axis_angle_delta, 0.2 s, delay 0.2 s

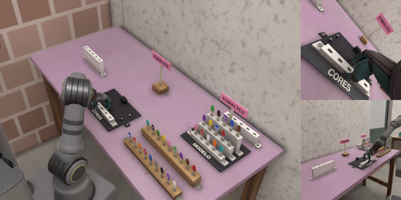R 425 214 26, 1 0 -100, 96 -29 1, 22, tips 13 20 105, 18 55 106, 3 55 105. Base. Camera -314 -641 1046, 59 47 -66, 62 -79 0

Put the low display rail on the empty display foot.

position: 0.0 0.0 0.1; gripper: 3.4; thumb: 0.0 -0.5 0.0; index: 0.0 0.8 0.0; middle: 0.0 0.7 0.0
